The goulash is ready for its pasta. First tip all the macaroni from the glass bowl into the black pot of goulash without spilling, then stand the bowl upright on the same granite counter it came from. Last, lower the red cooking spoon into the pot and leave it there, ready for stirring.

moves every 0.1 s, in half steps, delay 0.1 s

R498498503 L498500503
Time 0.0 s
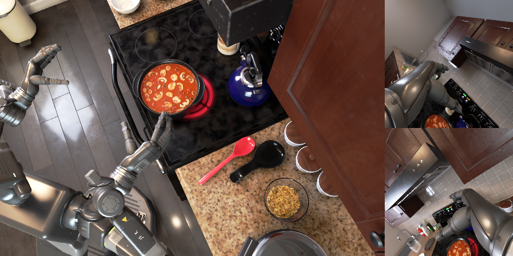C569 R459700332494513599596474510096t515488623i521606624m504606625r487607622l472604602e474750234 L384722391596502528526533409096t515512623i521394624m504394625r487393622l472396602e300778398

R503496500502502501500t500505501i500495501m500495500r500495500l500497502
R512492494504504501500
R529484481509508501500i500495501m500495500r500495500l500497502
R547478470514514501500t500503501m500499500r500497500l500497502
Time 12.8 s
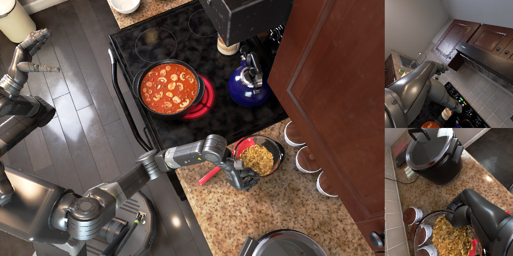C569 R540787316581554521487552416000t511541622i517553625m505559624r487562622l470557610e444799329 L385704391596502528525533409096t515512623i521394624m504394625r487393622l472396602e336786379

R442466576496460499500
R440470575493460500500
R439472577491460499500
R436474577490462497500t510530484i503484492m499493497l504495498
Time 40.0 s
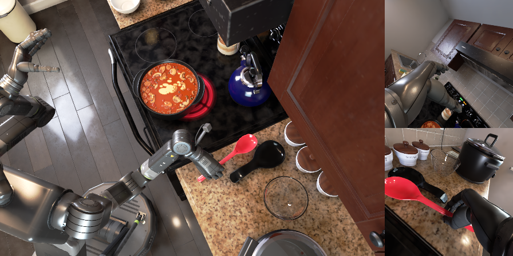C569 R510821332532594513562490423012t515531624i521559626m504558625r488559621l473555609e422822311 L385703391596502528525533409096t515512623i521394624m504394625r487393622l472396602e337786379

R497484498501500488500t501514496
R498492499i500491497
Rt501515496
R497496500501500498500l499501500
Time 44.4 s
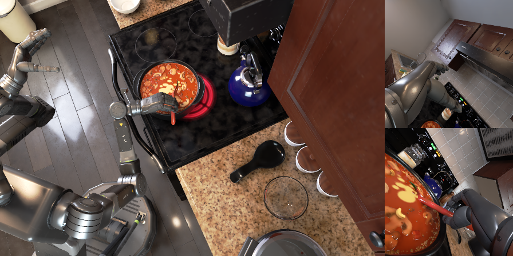C569 R466807391571571495567436537011t515532624i521559625m504558625r488559621l473559609e425821313 L384704392596502528525533409096t515512623i521394624m504394625r487393622l472396602e337786379

hold
R500498497499500502500
hold
hold
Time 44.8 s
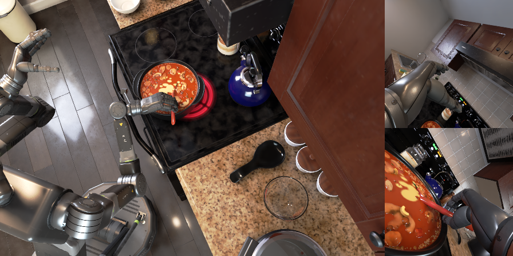C569 R466807391570571494567436538011t515532624i521559625m504558625r487559621l473560609e425820313 L385703391596502528525533409096t515512623i521394624m504394625r487393622l472396602e337786379

R498498499
hold
R498498499
hold
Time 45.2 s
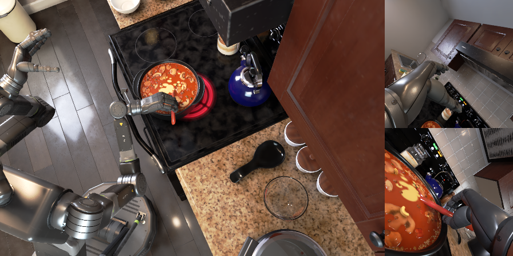C569 R466807391570571494567436538011t515532624i521559625m504558625r487559621l473560609e425820313 L384704391596502528525533409096t515512623i521394624m504394625r487393622l472396602e337786379

hold
hold
hold
R500498497
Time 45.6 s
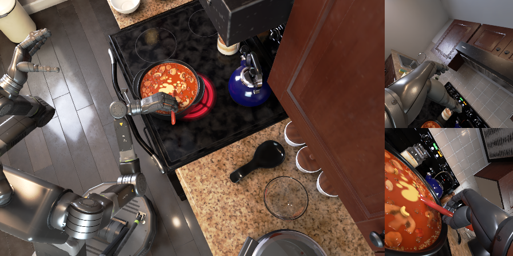C569 R466807391570571494567436538011t515532624i521559625m504558625r487559621l473560609e425820313 L385703392596502528525533409096t515512623i521394624m504394625r487393622l472396602e337786379

hold
hold
Rt501509498i499494499m500499500
Rt500503499i500498499
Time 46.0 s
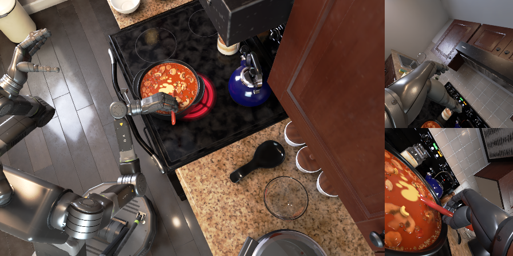C569 R466807391570571494567436538012t515532624i521559625m504558625r487559621l473560609e425821313 L384704391596502528525533409096t515512623i521394624m504394625r487393622l472396602e337786379

R498498499t500499500i500500499m500501500
Ri500501500r500501500l500502500
Rt500498500i500502500m500502500r500503500l500503500
Rt500498500i500503500m500503500r500504500l500503500
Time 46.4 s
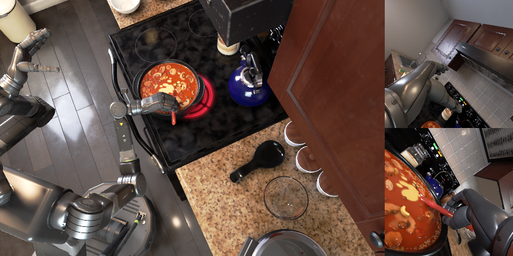C569 R466807391570571494567436538015t515530624i521561625m504559625r487560621l473562609e425821313 L385704392596502528525533409096t515512623i521394624m504394625r487393622l472396602e337786379

Rt500495500i500505500m500507500r500507500l500506500
Rt500492500i500509500m500510500r500510500l500510500
Rt500494500
Rt500497500i500505500m500505500
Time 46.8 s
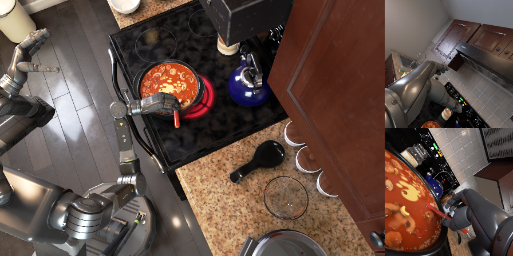C569 R466807391570571494567436538031t515523625i521569625m504569625r487570621l473571609e425821313 L384703391596502528525533409096t515512623i521394624m504394625r487393622l472396602e337786379

hold
hold
hold
hold
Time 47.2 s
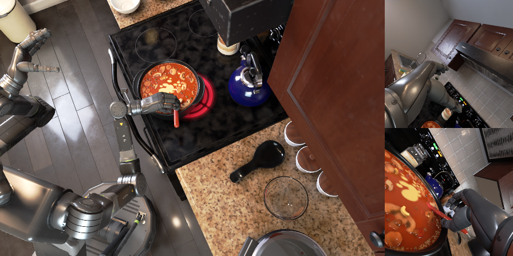C569 R466807391570571494567436538033t515522625i521570625m504571625r487571621l473573609e425820313 L385704392596502528525533409096t515512623i521394624m504394625r487393622l472396602e337786379

hold
R494490498t500496500i500505500m500505500r500505500l500505500
R486482499t500490500i500511500m500511500r500511500l500510500
R474466498503500500500t500485500i500515500m500515500r500514500l500516500
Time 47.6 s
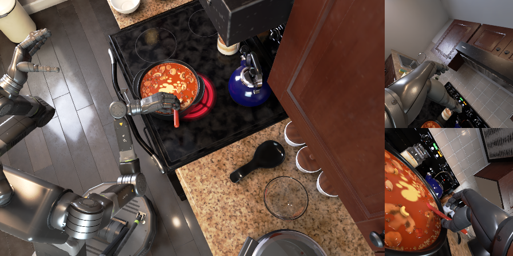C569 R465806391570571494567436538042t515519625i521575625m504575625r487576621l473578609e424820314 L385704391596502528525533409096t515512623i521394624m504394625r487393622l472396602e337786379

R465456494506502499500t500482500i500517500m500517500r500516500l500516499e493492517
R463450483513502499500t500484500i500515500m500515500r500515500l500513497
R468452469520502503500i500510500m500510500
R477456454530502502500
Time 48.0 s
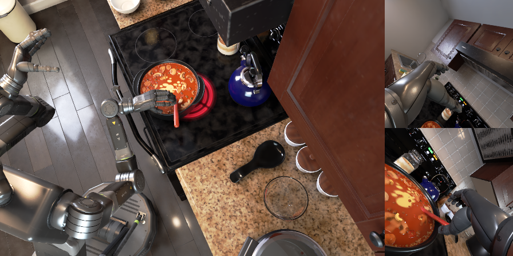C569 R458797389570571500568434532080t515499625i521594625m504594625r487595622l473595607e423820315 L384704392596502528525533409096t515512623i521394624m504394625r487393622l472396602e337786379

R484458444538504503500
R486462441539504504500
R486462441539504504500
R485464442539504504500
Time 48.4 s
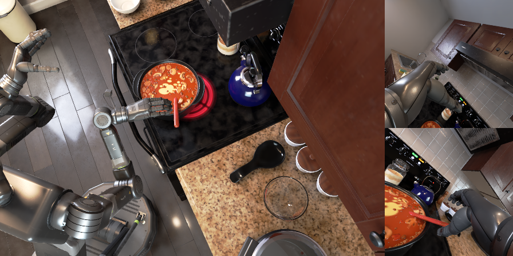C569 R455790379568571517570430512083t515498625i521596625m504596625r487596621l473597606e421823309 L384703391596502527525533409096t515512623i521394624m504394625r487393622l472396602e337786379

R487464446536504502500
R491472459529504501500e501508481
R493482472519502501500
R495490486
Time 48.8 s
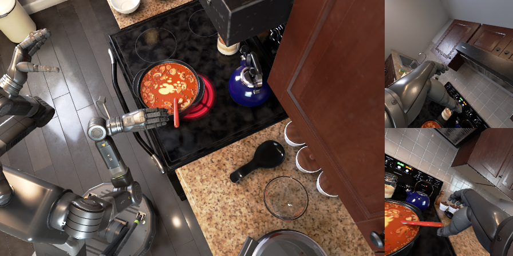C569 R453784371568567530571430496083t515498625i521596625m504596625r487596621l473597606e421825304 L384703391596502528525533409096t515512623i521394624m504394625r487393622l472396602e337786379

hold
hold
hold
hold
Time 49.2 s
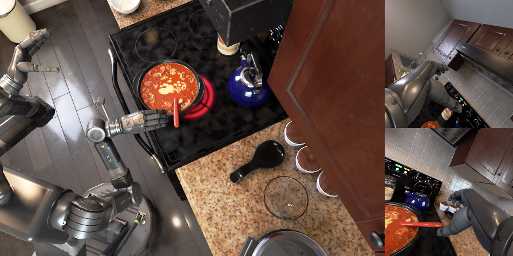C569 R453784370568567530571430496083t515498625i521596625m504596625r487596621l473597606e420826304 L384703391596502528525533409096t515512623i521394624m504394625r487393622l472396602e337786379

hold
hold
hold
hold
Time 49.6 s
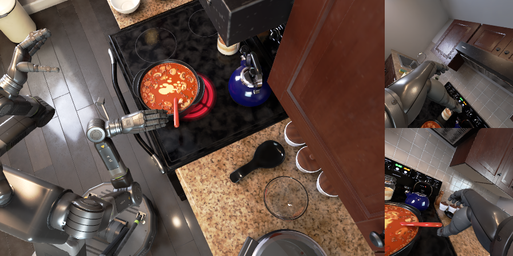C569 R453784370568567530571430496083t515498625i521596625m504596625r487596621l473597606e420826304 L384703391596502528525533409096t515512623i521394624m504394625r487393622l472396602e337786379

hold
hold
hold
hold
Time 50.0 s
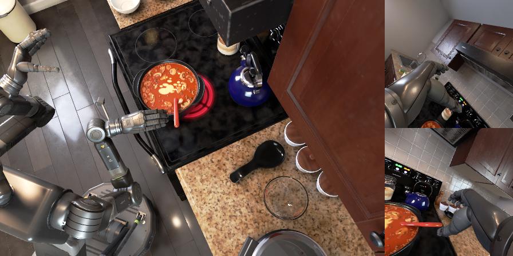C569 R453784370568567530571430496083t515498625i521596625m504596625r487596621l473597606e420826304 L384703391596502528525533409096t515512623i521394624m504394625r487393622l472396602e337786379

hold
hold
hold
hold
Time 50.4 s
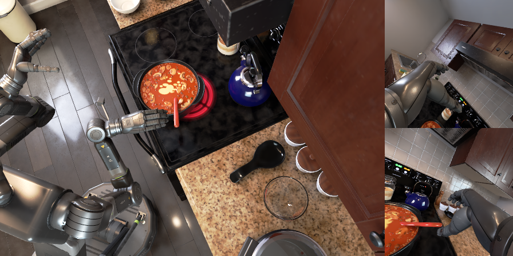C569 R453784370568567530571430496083t515498625i521596625m504596625r487596621l473597606e420826304 L384703391596502528525533409096t515512623i521394624m504394625r487393622l472396602e337786379

hold
hold
hold
hold
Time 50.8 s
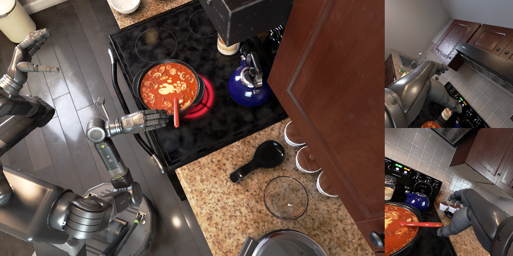C569 R453784370568567530571430496083t515498625i521596625m504596625r487596621l473597606e420826304 L384703391596502528525533409096t515512623i521394624m504394625r487393622l472396602e337786379

hold
hold
hold
hold
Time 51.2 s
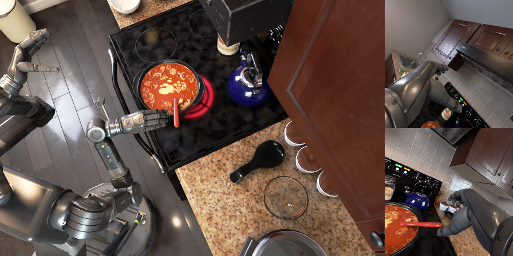C569 R453784370568567530571430496083t515498625i521596625m504596625r487596621l473597606e420826304 L384703391596502528525533409096t515512623i521394624m504394625r487393622l472396602e337786379

hold
hold
hold
hold
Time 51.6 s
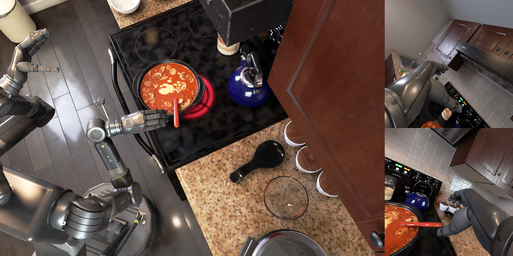C569 R453784370568567530571430496083t515498625i521596625m504596625r487596621l473597606e420826304 L384703391596502528525533409096t515512623i521394624m504394625r487393622l472396602e337786379

hold
hold
hold
hold
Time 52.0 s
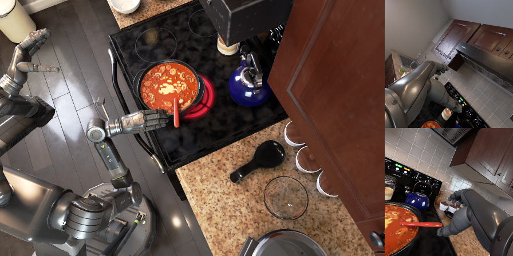C569 R453784370568567530571430496083t515498625i521596625m504596625r487596621l473597606e420826304 L384703391596502528525533409096t515512623i521394624m504394625r487393622l472396602e337786379

hold
hold
hold
hold
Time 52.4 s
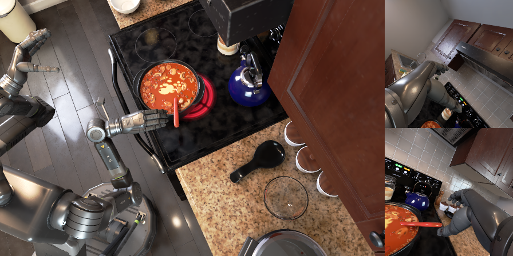C569 R453784370568567530571430496083t515498625i521596625m504596625r487596621l473597606e420826304 L384703391596502528525533409096t515512623i521394624m504394625r487393622l472396602e337786379

hold
hold
hold
hold
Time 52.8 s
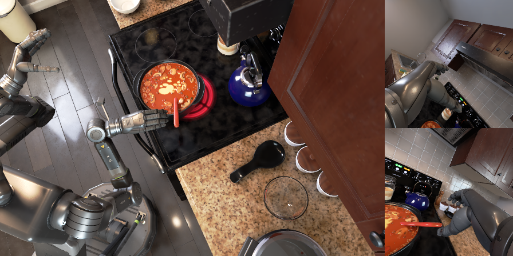C569 R453784370568567530571430496083t515498625i521596625m504596625r487596621l473597606e420826304 L384703391596502528525533409096t515512623i521394624m504394625r487393622l472396602e337786379

hold
hold
hold
hold
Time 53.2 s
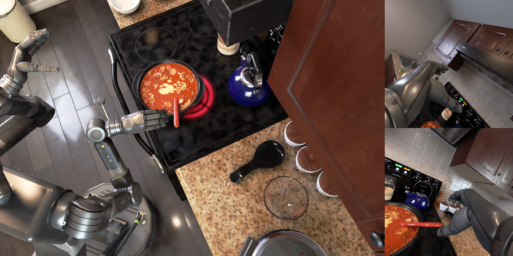C569 R453784370568567530571430496083t515498625i521596625m504596625r487596621l473597606e420826304 L384703391596502528525533409096t515512623i521394624m504394625r487393622l472396602e337786379

hold
hold
hold
hold
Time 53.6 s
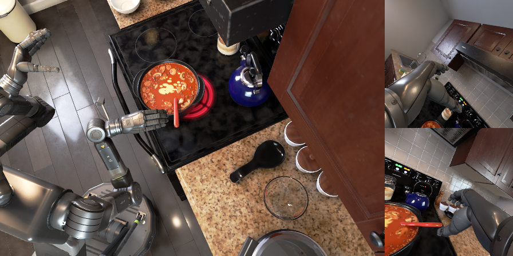C569 R453784370568567530571430496083t515498625i521596625m504596625r487596621l473597606e420826304 L384703391596502528525533409096t515512623i521394624m504394625r487393622l472396602e337786379

hold
hold
hold
hold
